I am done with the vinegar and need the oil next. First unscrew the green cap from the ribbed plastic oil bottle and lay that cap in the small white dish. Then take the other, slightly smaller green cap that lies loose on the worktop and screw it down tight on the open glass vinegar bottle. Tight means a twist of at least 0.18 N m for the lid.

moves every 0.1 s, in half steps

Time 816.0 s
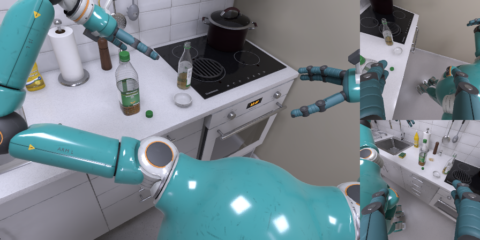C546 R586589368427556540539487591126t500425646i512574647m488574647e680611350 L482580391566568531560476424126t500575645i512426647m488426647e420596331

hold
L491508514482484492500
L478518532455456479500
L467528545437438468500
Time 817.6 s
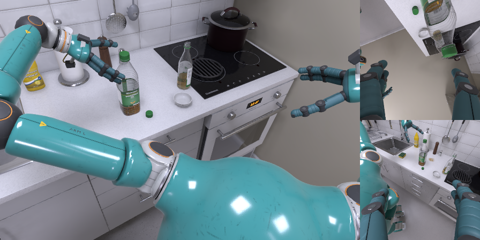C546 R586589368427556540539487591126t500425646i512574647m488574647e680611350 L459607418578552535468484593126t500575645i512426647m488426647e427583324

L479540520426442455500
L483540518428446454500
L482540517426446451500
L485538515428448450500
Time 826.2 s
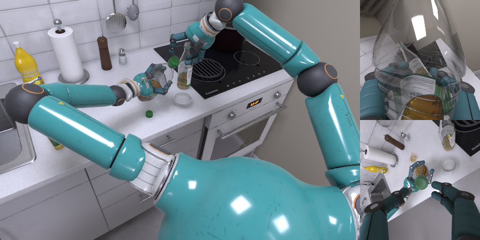C546 R512605429455582535588548502046t500468645i512531646m488531646e601589381 L499641450571509570554557437040t500528644i512470645m488473644e422599355

R483542527497506504500t500499501i500500501m500500501
R484536520498504501500
R489526513
R492512506i500501500m500501500
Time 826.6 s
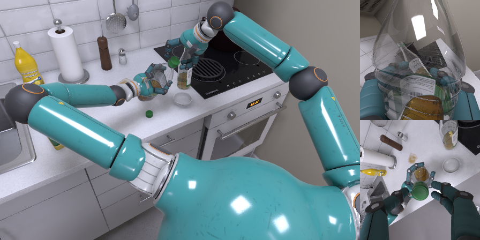C546 R508613434455582535587549498046t500468645i512531647m488531647e597593382 L499641450571509570554556437040t500528644i512470645m488473644e423599355

hold
hold
hold
hold
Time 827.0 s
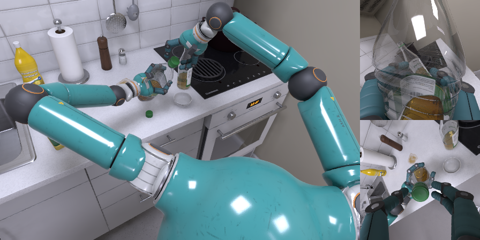C546 R508614434455582535587549498046t500468646i512531647m488531647e597593382 L499641450571509570554556437040t500528644i512470645m488473644e422599355

R499502498t500504500i500495500m500495500
R498506496t500505500e504496500
Rt500505500i500495500m500495500
Rt500505500i500495500m500495500
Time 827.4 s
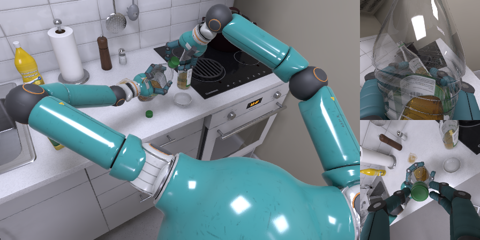C546 R508614434455582535587549498036t500473646i512526647m488526647e597593382 L499642450571509570554556437039t500528644i512470645m488473644e423600355

Rt500505500i500495500m500495500
R500500500t500505500i500495500m500495500
Rt500500499i500495500m500499500 L500500500
Rt500499500i500498500
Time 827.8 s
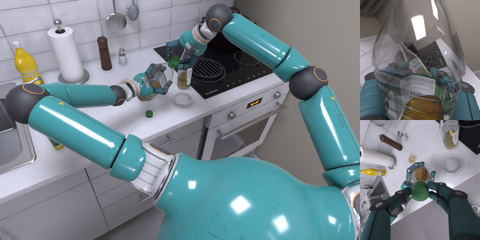C546 R508614434455582535587549498031t500475646i512522647m488524647e597593382 L499641450571509570554557437039t500528644i512470645m488473644e423599355

Rt500514496i500491497m500489497
Rt500527489i500483493m500480493
R499500498500498500500t500527489i500482493m500480493
R499500498505490497500i500482493
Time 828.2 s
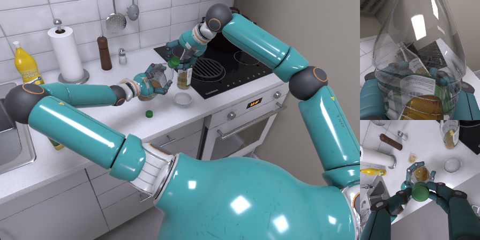C546 R507614433455582535587549499027t500477645i512520646m488522647e597593382 L499641450571509570554557438039t500528644i512470645m488473644e423600355

R501500497510482493500t500526489i500481493m500478492
R501498497513476491500t500529486i500478491m500476490
R501500497517474489500t500532484i500476490m500473489 Lt500488497i500502501m500507499
R501500497518470486500t500533483i500475489m500472488
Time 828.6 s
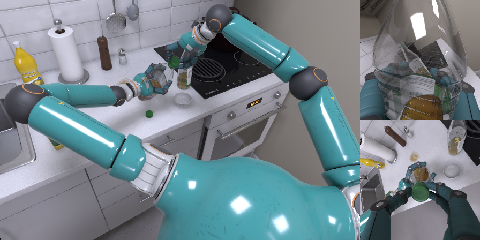C546 R507615433455582535589541519026t500477645i512520646m488522646e597593382 L499641450570509570554557439040t500528644i512470645m488473644e423599355

R501498497519468485500
R501498497521462484500
R502498499524456481500
R502498499531448477500
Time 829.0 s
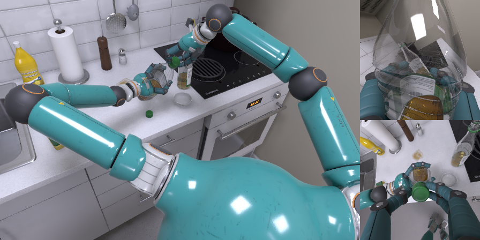C546 R507614433454582535585529544026t500478645i512519646m488522646e597594382 L499641450570509571554557439040t500529644i512470646m488473644e423599354

R502498499532444476500
R502500499521464484500
R502500499508486494500
hold
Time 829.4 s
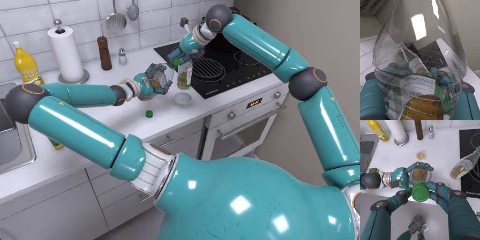C546 R507614433454582535572511568026t500478645i512519646m488522647e597594383 L499641450571510570554557438040t500529644i512470646m488474644e423599355

hold
R500498500512478489500t500531486i500478491m500474490
R499498498527454479500t500525489i500482493m500478492e496490497
R499498498539434470500t500522491i500485494m500481493
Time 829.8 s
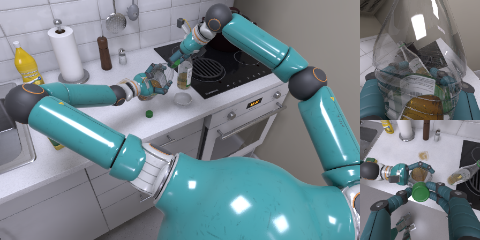C546 R507614433455582535560499580026t500478645i512519646m488523647e597593382 L499641450571510570554557438040t500529644i512470646m488474644e423599355

R499498498546418464500t500516494i500489496m500485495
R501500497550412462500t500512497i500492498m500489497
R501498497552410461500t500511497i500493498m500488496
R501498497552410461500t500510497m500488496
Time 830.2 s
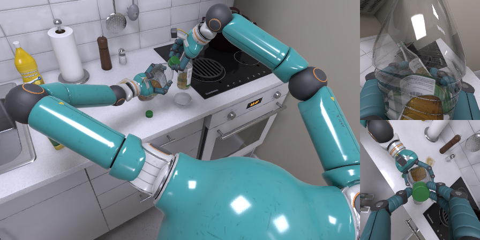C546 R507614433454582535488456589028t500477645i512521647m488523647e597594382 L499641450571509570554556437040t500529644i512470646m488474644e423599355

R501500497552410461500t500510497m500489496e502492499
R501500497554410460500i500493498
R502498499554410460500m500489497
R502500499552410461500t500509498
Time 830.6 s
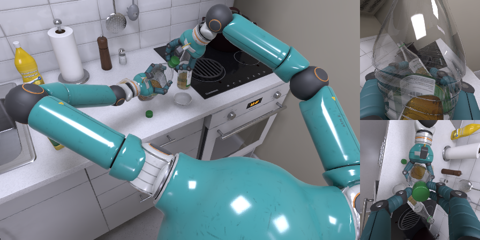C546 R507614432455582535428443539028t500477645i512521647m488523647e598593382 L499641450571509570554556437040t500529644i512470646m488474644e423599355

R502500499552408461500
R504500498552410461500i500494498m500490497
R504498498552410461500
R503498501554410460500e504496500
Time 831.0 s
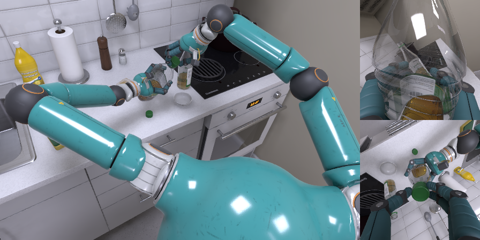C546 R508614432454582535413467464028t500476646i512520646m488523647e598594383 L499641450571509570554557437040t500529644i512470646m488474644e423599355

R501500502552410461500
R503500501551410459500
R502496499551408459500
R502498499552410461500e502494499
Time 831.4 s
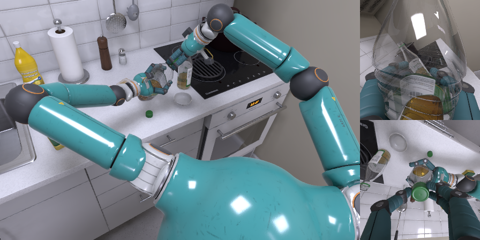C546 R508614433455582535453511412028t500476646i512520646m488523647e598594383 L499641450571509570554557438040t500529644i512470646m488474644e423599355

R501498502552410461500
R503496501552408461500
R503498501550410462500
R504492498552412461500t500511497
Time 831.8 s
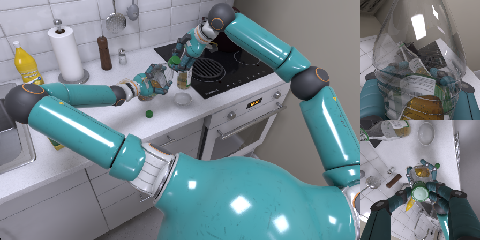C546 R509613433454582535523549416028t500476646i512520646m488523647e599593383 L499642450571509570554556437040t500529644i512470646m488474644e423600355

R504488495550416462500t500512496i500494498m500489496 Lt500487496i500503499m500506500
R510476490532446474500t500513496i500493498m500488496e506482494
R516470487t500514495i500492498e514478492
R513478491502496499500t500512496i500494498m500489496
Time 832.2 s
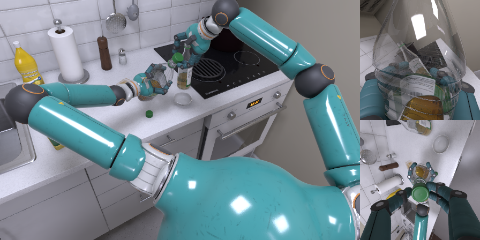C546 R511609431455582535555557438028t500477646i512520646m488523647e600590382 L499641450571509570554556437040t500528644i512470645m488473645e423600355

Rt500510497i500495499m500490497
Rt500509497
hold
R499500498498502501500 L495500498
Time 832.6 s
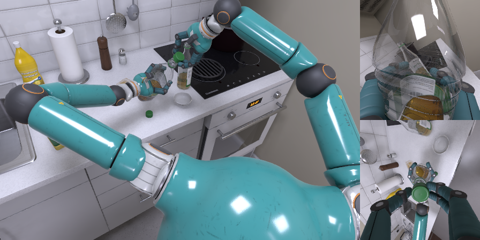C546 R511608431455582535555557439028t500476645i512520646m488523647e601590382 L499641450571509570554556437040t500528644i512471645m488473645e423600355

R503502496495510503500 L473504496496500497500
R505506497488520507500 L451508492492498493500
R508518507474544516500 L450504495491498491500
R509532518461568525500 L465500498493498490500
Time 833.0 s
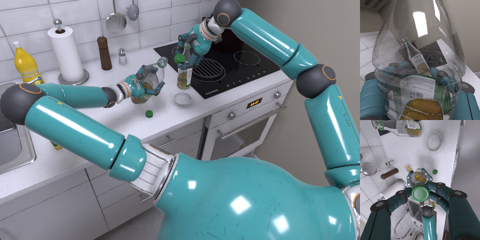C546 R513611432456583534533551420028t500476645i512520646m488523647e601591382 L490642449571508570558550435040t500528644i512471645m488473645e423597352

R510542527455582531500t500510497 L474496502492498489500
R508544528453584532500t500512497i500493498m500489497e497516506 L479496502492496489500
R507544526455584531500t500513496i500492498m500488496 L482494500493496490500
R509542525457584530500m500487496 L485494501491496491500
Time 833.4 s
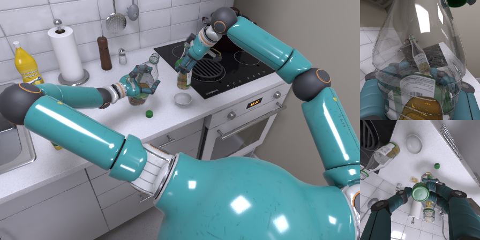C546 R514620437459585533469521407028t500477646i512520646m488523647e601595383 L486642449570506571563541434039t500528644i512471645m488473645e423596351

R509544525457584530500 L486494503490496490500
R508544528457584530500 L488494502492498489500
R505544527460584531500 L488496502493498490500
R506544524460584531500 L488498502493496490500
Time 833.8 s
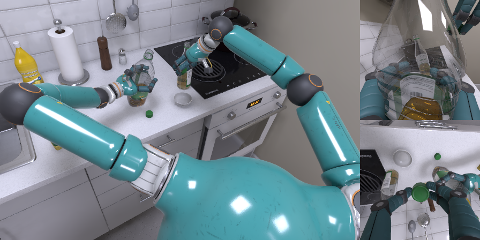C546 R516630443461586532419484443028t500477646i512520647m488523647e599601385 L483641450569504572568531433039t500528644i512471645m488473645e423596350

R506542524460586531500e496516502 L488498502492494489500
R506542524460586531500 L488498502490496490500
R505542522462584531500 L487498500490496490500
R505544522462586531500 L487498500492496489500
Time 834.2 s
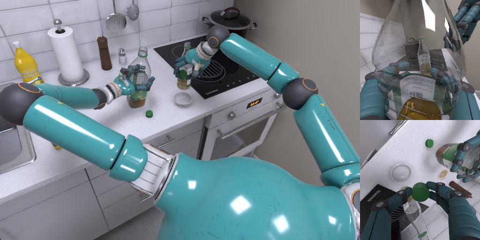C546 R517639448462587532410457509028t500477646i512520647m488523647e598605386 L480641450567503574572520434039t500528644i512471645m488473645e423595350

R507544521461588532500 L489500501492496489500
R505542522461586532500 L488500502493496490500
R504542520462584531500 L487502500493496490500
R503542519462586531500e494520501 L484504500492496489500
